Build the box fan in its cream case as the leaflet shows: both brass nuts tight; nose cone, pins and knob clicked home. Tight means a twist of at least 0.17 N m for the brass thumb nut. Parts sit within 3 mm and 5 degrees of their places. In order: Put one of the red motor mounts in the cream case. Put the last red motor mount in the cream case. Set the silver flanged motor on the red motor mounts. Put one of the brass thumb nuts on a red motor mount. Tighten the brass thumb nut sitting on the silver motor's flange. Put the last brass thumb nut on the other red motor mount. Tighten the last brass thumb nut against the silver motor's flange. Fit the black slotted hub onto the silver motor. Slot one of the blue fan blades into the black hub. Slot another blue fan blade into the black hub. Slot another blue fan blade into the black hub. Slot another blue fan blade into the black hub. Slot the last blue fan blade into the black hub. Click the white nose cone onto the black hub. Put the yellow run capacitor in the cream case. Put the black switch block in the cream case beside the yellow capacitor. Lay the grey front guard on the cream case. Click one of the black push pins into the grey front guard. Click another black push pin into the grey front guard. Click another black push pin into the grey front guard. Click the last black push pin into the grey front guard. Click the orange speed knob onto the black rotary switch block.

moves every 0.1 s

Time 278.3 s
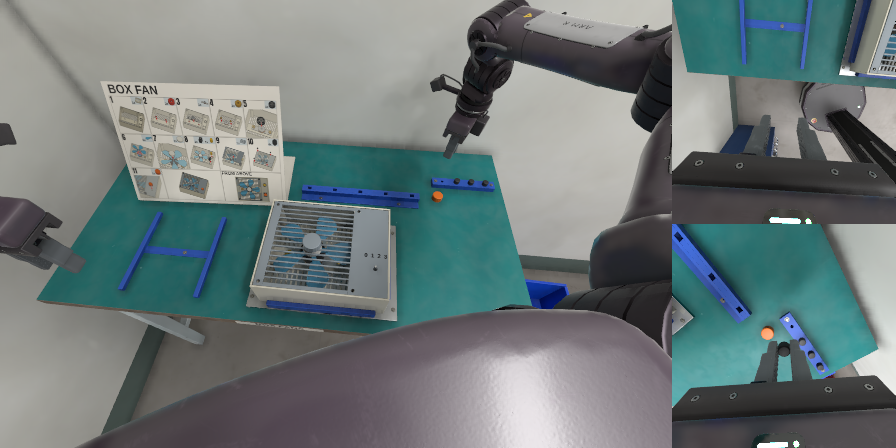C558 R570629384500600500559500581014e592540316 L405591291500600500599500489033e378514222

R456477484
R450488483
R448495482e486495507
R448499482e482496509
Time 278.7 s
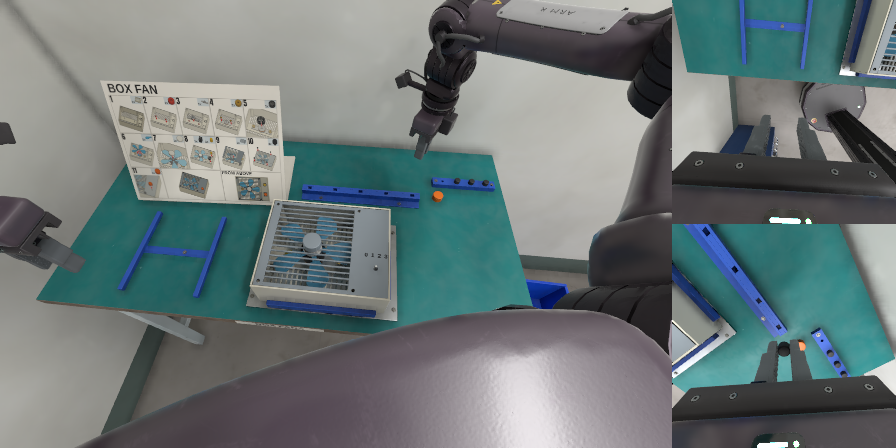C558 R551624378500600500558500581014e589536317 L405591291500600500599500489033e378514222

R448499482e476492511
R448499482e474491511
R448499482e473496511
R448500481e471499511
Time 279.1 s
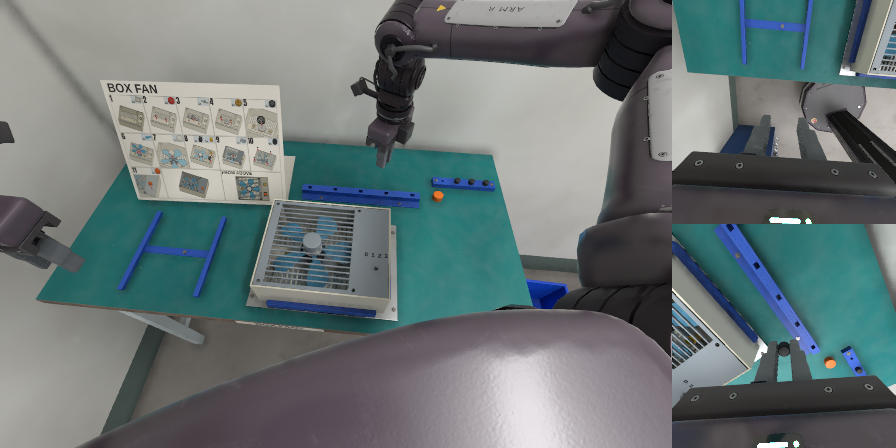C558 R528624371500600500558500581014e579533322 L405591291500600500599500489033e378514222

R449500481e467496510
R448499482e463493509
R448499483e461496508
R449499482500501500500
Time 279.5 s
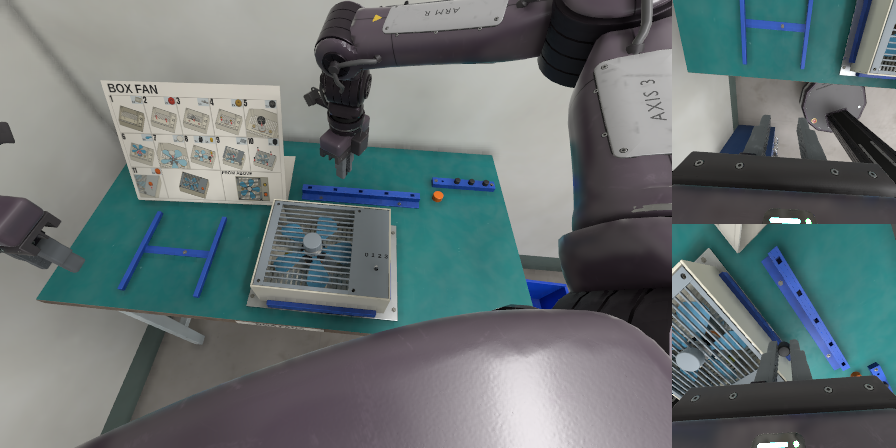C558 R501624362500600500559500581014e564531326 L405591291500600500599500489033e378514222

R449499482
R449500482
R449500482e455499498
R451501483e453496494
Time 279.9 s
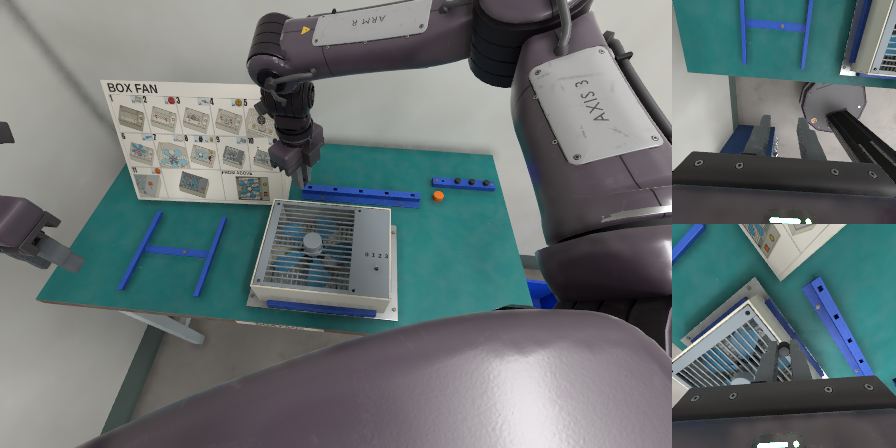C558 R478624354501600500559500581014e545531326 L405591291500600500599500489033e378514222

R454503484e456502493
R468510488e468509495
R484517493
R495515498
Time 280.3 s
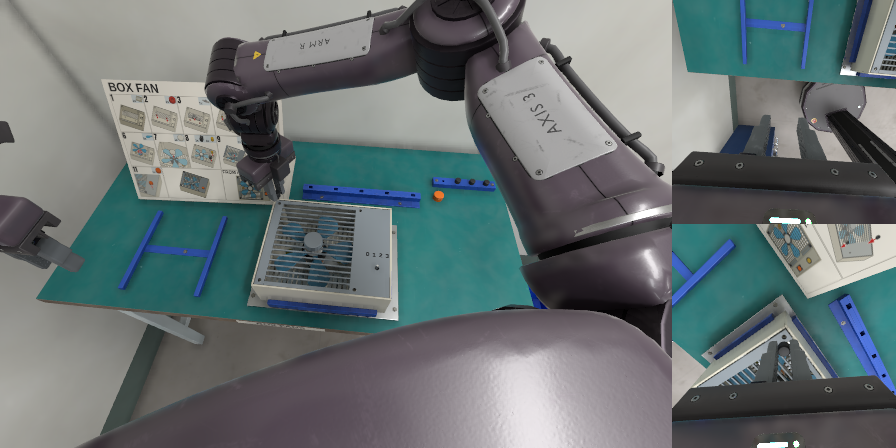C558 R466629350501600500559500581014e532534325 L405591291500600500599500489033e379514223

R500508500
hold
hold
hold
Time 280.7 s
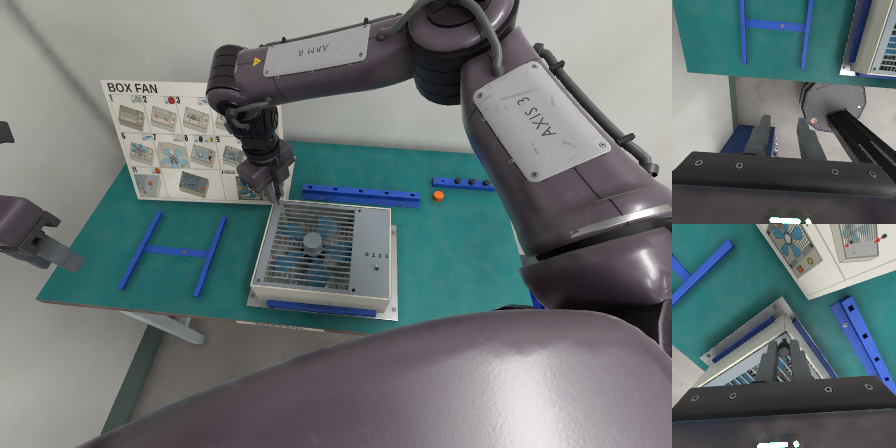C558 R465631351500600500559500581014e531535324 L405591291500600500599500489033e378514222

hold
hold
R503499499
hold
